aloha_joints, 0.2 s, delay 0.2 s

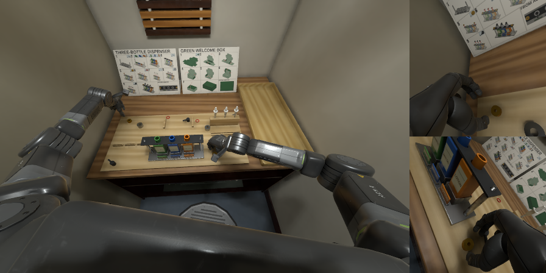R joints 53 28 -88 99 -147 49 -142, 414 9 55, 0 -1 -100, 70 72 0, 42, tips 15 18 124, 24 75 126, 6 75 125, -10 41 66, -21 39 60. L joints 49 49 -44 46 44 -48 31, 575 586 102, 0 0 -100, -82 -57 0, 42, tips 15 -18 124, 24 -75 125, 6 -75 125, -10 -40 66, -21 -39 60. Torso joints 369. Base. Camera 65 13 690, 56 8 -82, 15 -99 0
[0.856, 0.856, -0.760, 0.806, 0.775, -0.836, 0.547, 0.44, 0.015, -0.018, 0.124, 0.024, -0.075, 0.125, 0.006, -0.075, 0.125, -0.010, -0.040, 0.066, -0.021, -0.039, 0.060, 0.929, 0.481, -1.532, 1.728, -2.567, 0.863, -2.483, 0.44, 0.015, 0.018, 0.124, 0.024, 0.075, 0.126, 0.006, 0.075, 0.125, -0.010, 0.041, 0.066, -0.021, 0.039, 0.060, 0.369, 0.000, 0.000, 0.000]

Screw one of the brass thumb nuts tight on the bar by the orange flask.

[0.856, 0.856, -0.760, 0.806, 0.775, -0.836, 0.547, 0.44, 0.015, -0.019, 0.124, 0.024, -0.075, 0.125, 0.006, -0.075, 0.125, -0.010, -0.040, 0.066, -0.021, -0.039, 0.060, 0.899, 0.466, -1.545, 1.671, -2.595, 0.814, -2.488, 0.44, 0.015, 0.018, 0.124, 0.024, 0.076, 0.126, 0.006, 0.075, 0.125, -0.010, 0.041, 0.066, -0.021, 0.039, 0.060, 0.369, 0.000, 0.000, 0.000]
